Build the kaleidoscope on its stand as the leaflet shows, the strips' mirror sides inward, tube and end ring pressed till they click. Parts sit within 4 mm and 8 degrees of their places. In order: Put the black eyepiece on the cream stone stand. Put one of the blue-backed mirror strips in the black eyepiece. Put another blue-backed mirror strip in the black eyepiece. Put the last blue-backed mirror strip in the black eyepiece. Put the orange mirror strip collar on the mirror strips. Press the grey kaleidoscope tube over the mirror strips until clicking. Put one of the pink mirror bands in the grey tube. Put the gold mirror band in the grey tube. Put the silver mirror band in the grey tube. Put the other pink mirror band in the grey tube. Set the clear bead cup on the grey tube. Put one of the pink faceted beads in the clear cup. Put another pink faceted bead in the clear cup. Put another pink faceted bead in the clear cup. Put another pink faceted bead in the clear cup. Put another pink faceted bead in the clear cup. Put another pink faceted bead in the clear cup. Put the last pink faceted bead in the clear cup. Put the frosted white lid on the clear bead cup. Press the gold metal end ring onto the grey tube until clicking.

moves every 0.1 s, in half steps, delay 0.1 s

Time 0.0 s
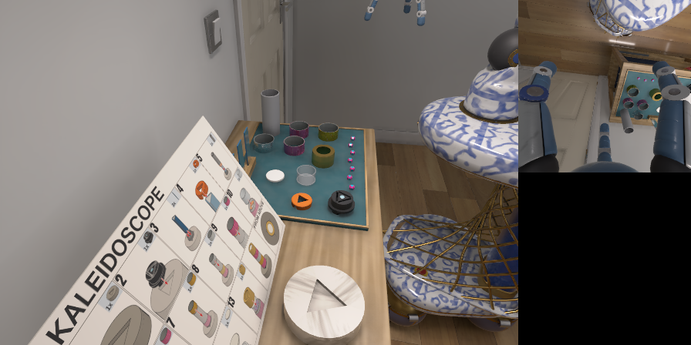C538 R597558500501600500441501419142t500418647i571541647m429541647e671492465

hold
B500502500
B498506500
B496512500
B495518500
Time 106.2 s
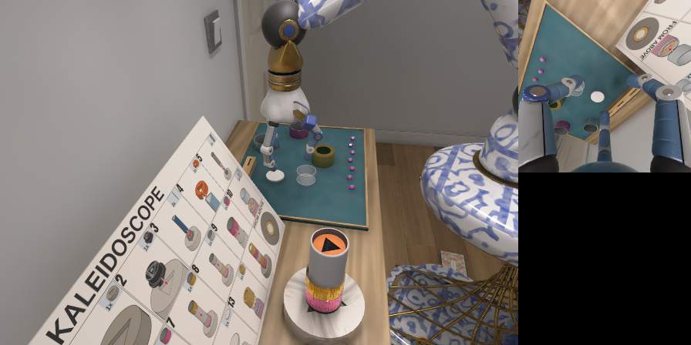C538 R510599396500600499401500512073t500455646i539522646m461522646e586510404

R483532604
R483532604502500501500
R483534604
R483534604
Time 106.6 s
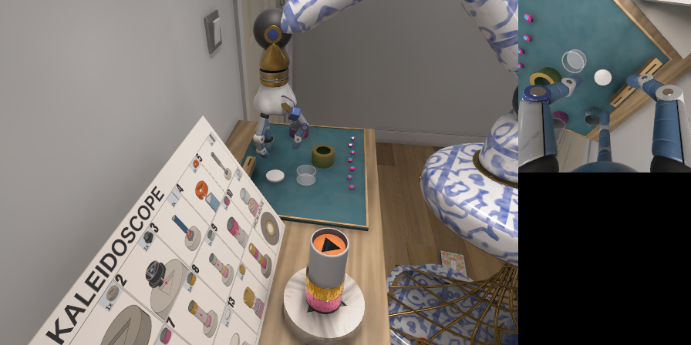C538 R506606418501600499401501512073t500455646i539522646m461522646e582515413

R483534604
R483532604
R484532600
R486530595
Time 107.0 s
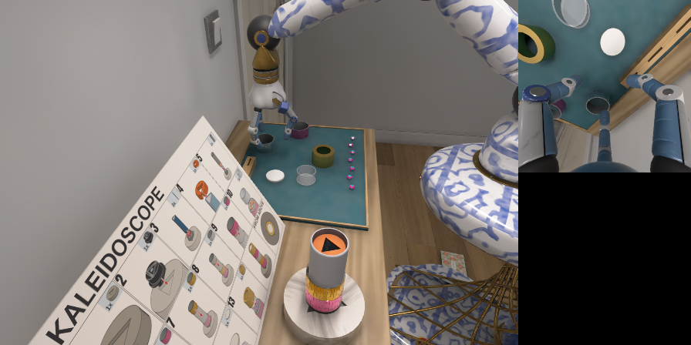C538 R503613440501600499401501512073t500455646i539522646m461522646e577523423

R488524576
R491516556
R496508530
hold
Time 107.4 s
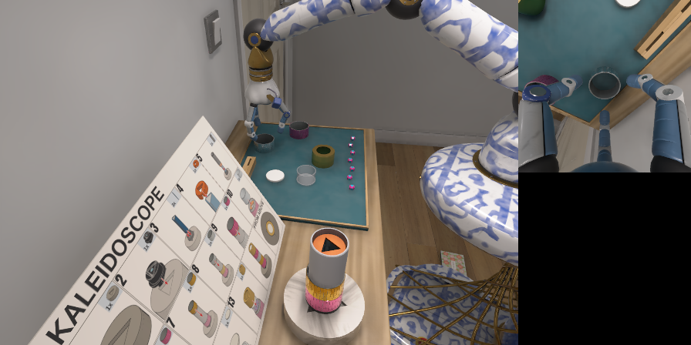C538 R500618455501600499401501513073t500455646i539522646m461522646e573533431

hold
hold
hold
hold
hold
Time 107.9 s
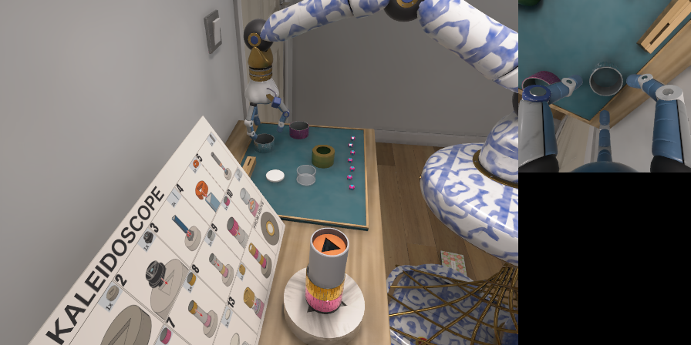C538 R500618458500600500401500513073t500455646i539522646m461522646e573533431

hold
R498512493
R498524489
R499528491
R501524498
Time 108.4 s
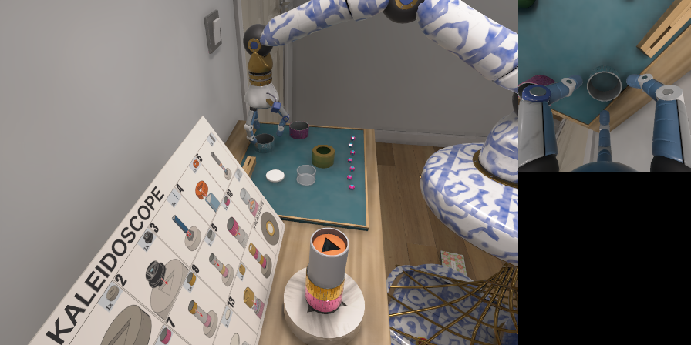C538 R500622456500600500401500513073t500455646i539522646m461522646e573534431

R500522500
R500520500
R501514498
hold
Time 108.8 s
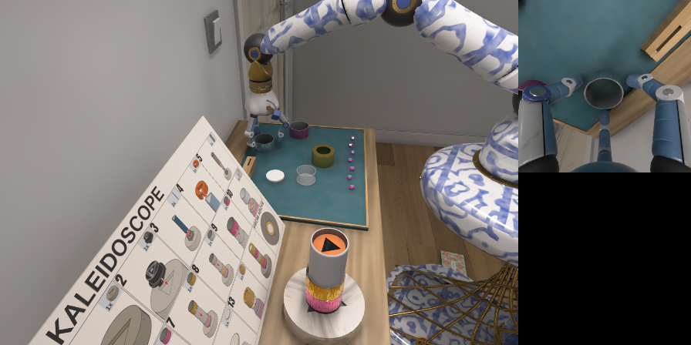C538 R500626456500600500401500513073t500455646i539522646m461522646e572535431

R500500500
hold
Rt500503500i497499500m502499500
Rt500505500i496498500m504498500
Rt500505500i496498500
Rt500505500i496498500m504498500
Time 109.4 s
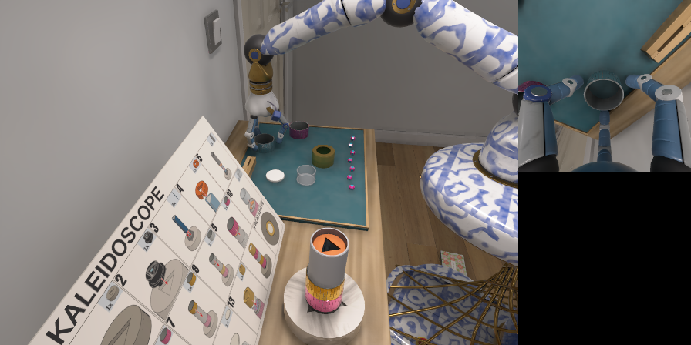C538 R500627456500600500401500513069t500458646i537521647m463522646e572535431

Rt500505500i496498500m504497500
Rt500505500i496498500m504497500
Rt500505500i496497500m504497500
Rt500505500i496497500m504498500
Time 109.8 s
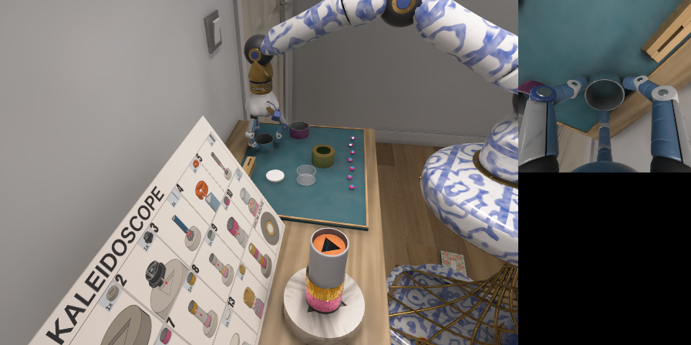C538 R500627456500600500401500513058t500464646i533519647m467519646e572535431

Rt500502500i498499500m502499500
Rt500506498i492495498m508495498
Rt500511496i486492495m514491495
Rt500512496i484491494m516490494
hold
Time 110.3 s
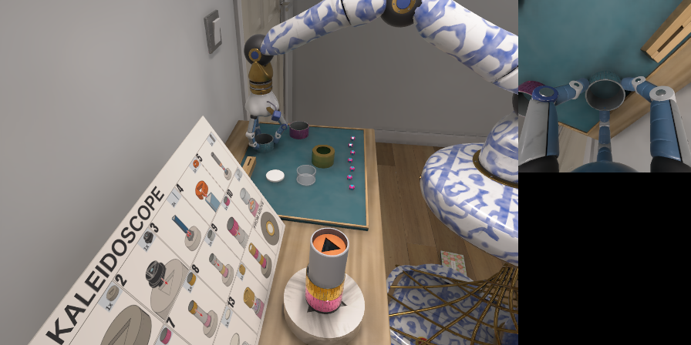C538 R500627456500600500401500513054t500466646i530518646m469518646e572535431

hold
R501484496m516492495
R502470488
R506458464
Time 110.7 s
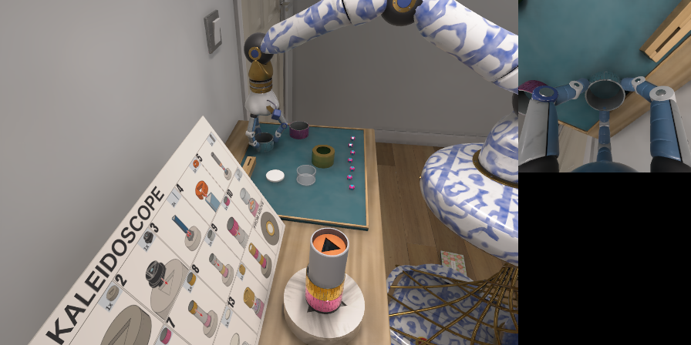C538 R500625456500600500401500513053t500466646i530517646m469518646e572535431

R510454440
R514450418
R517448404
R517448396
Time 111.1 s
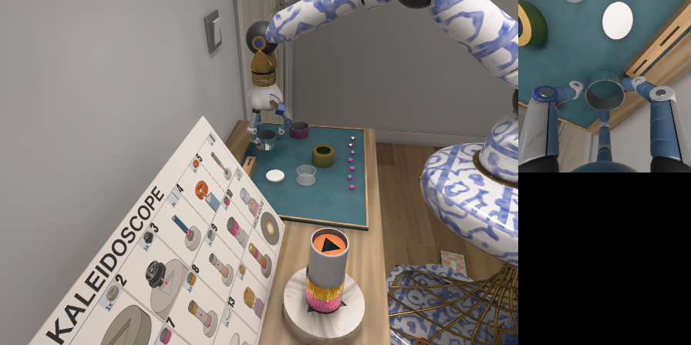C538 R502615442500600500401500513053t500466646i530517646m469518646e576526425

R518450394
R517454396
R517454396
R518454394
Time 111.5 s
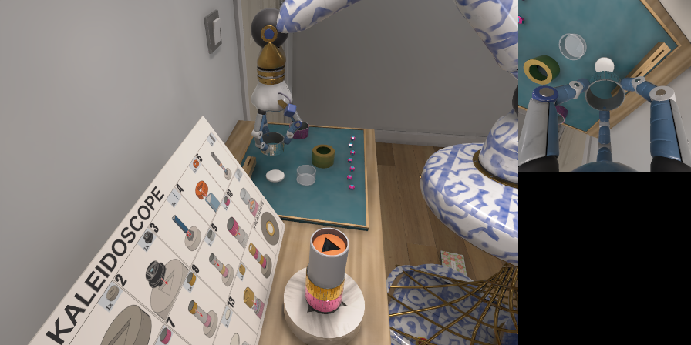C538 R506605420500600501401500513053t500466646i530517646m469518646e581516414

R518454394
R518454394
R518454394
R518452394
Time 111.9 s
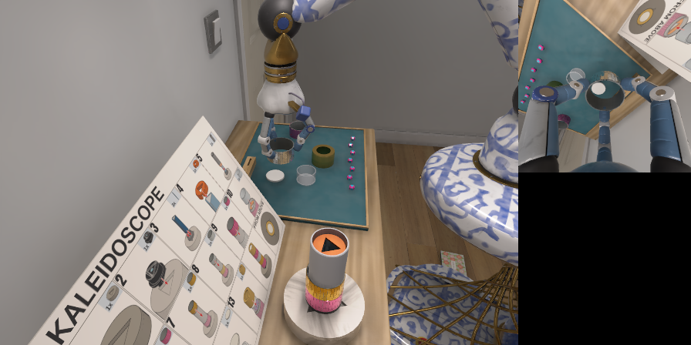C538 R509595398500600501401500513053t500466646i530517646m469518646e587510405

R516452393
R517454396
R517454396
R517454396
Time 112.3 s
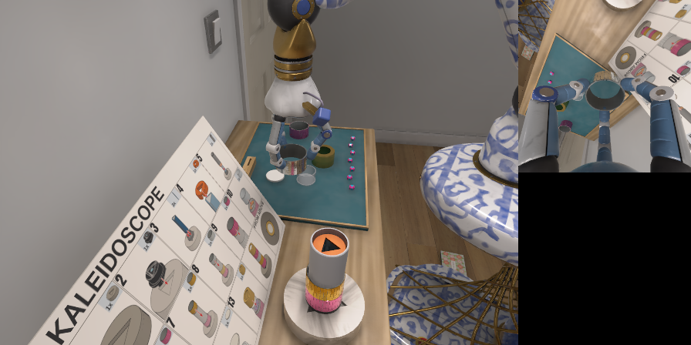C538 R513586376500600501401500513053t500466646i530517646m469518646e590507396

R518454394
R519458392
R518464394
R518482394
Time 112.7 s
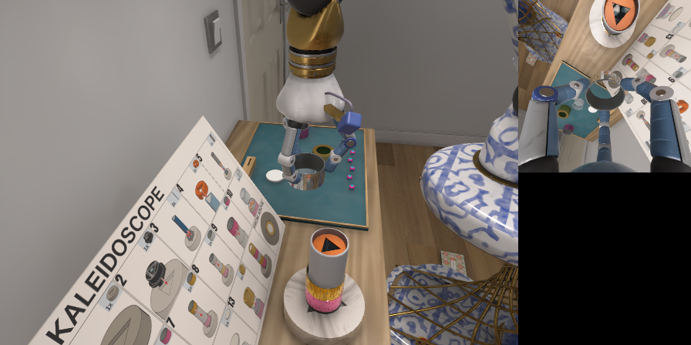C538 R516576353500600501401500513053t500466646i530517646m469518646e590507388

R515500402498500499500
R510522429
R507536462
R505528487
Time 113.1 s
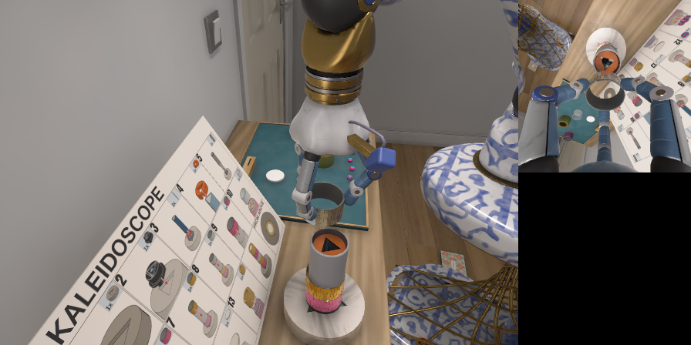C538 R519578336500600500401500513053t500466646i530517646m469518646e588511379

hold
hold
R499498502
hold
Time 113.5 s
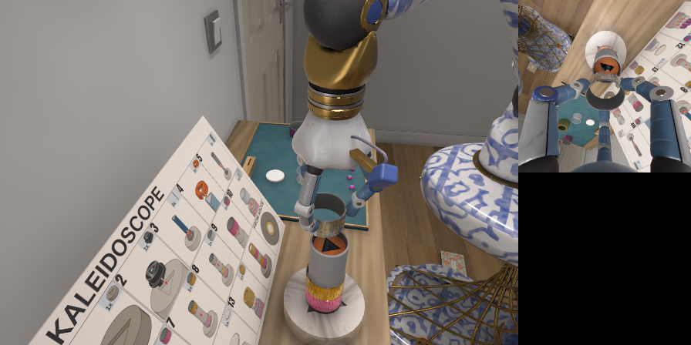C538 R519580335500600500401500513053t500466646i530517646m469518646e587512379

hold
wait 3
R503500484
R508502471
R509510469
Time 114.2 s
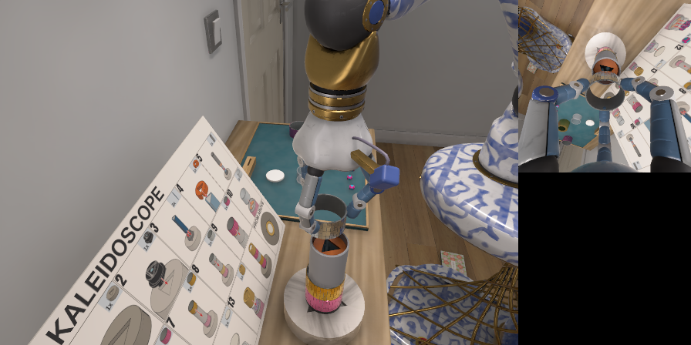C538 R520580333500600500401500513053t500466646i530517646m469518646e587512378

R507518479
R503520491i485493496
R501518496
R500518500
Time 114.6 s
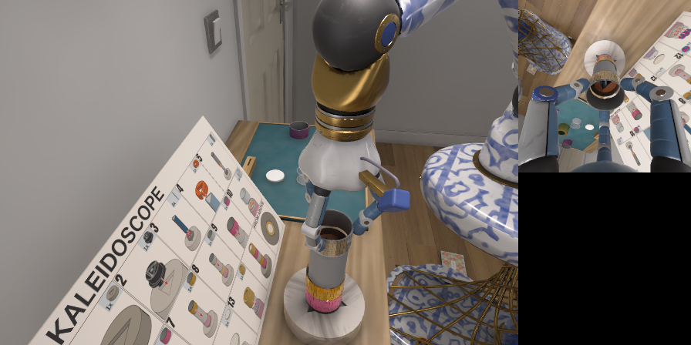C538 R521584329500600500401500513053t500467646i530518646m469518646e587513376

R500516500
R500510500
hold
hold
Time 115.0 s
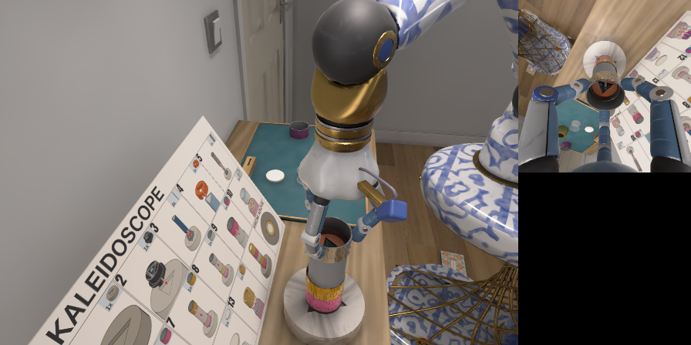C538 R521587329500600500401500513053t500467646i530518646m469518646e586514376

hold
R500516500
R500532500
R499548502
R499554502
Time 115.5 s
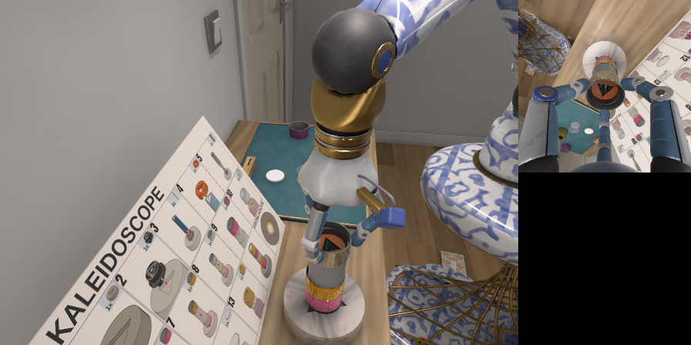C538 R521590329500600500401500513053t500467646i530518646m469518646e586514376

R500548500
R500536500
R500524500
R500516500
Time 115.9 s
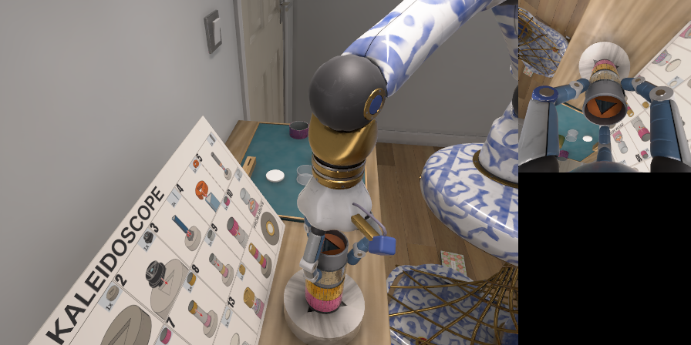C538 R521600329500600500401500513053t500467646i530518646m469518646e584516375

R502508501
hold
R499502502
hold
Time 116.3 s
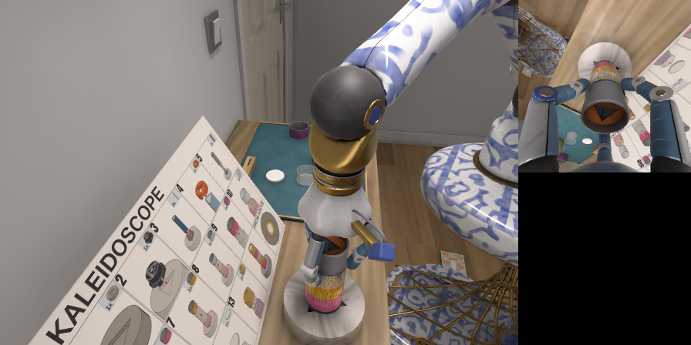C538 R521602329500600500401500513053t500467646i530518646m469518646e584516375

Rt500508498i488494497m512494497
Rt500503499i496498499m504498499
R500500500t500499500i501500500m499500500
Rt500499500i501501500m499501500
Rt500498500i501501500m499501500
Rt500498500i502501500m498501500
Rt500494500i505503500m495503500
Rt500492500i506504500m494504500
Rt500493500i505503500m495503500
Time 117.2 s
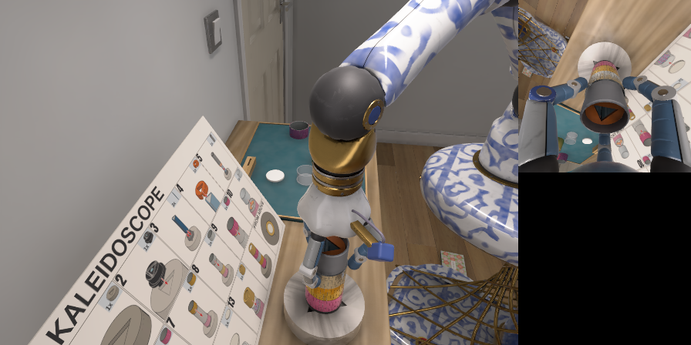C538 R521602329500600500401500513062t500462646i534520647m466520646e584516375

hold
hold
R500476500
R500448500
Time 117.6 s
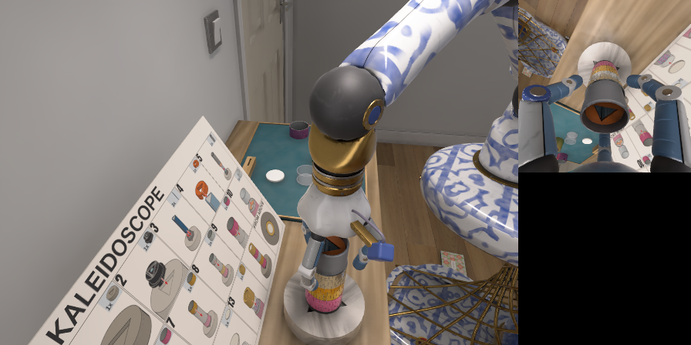C538 R521602329500600500401500513073t500456646i538523647m461523646e584516375

R502420505
R502408513
R502428547
R504460586
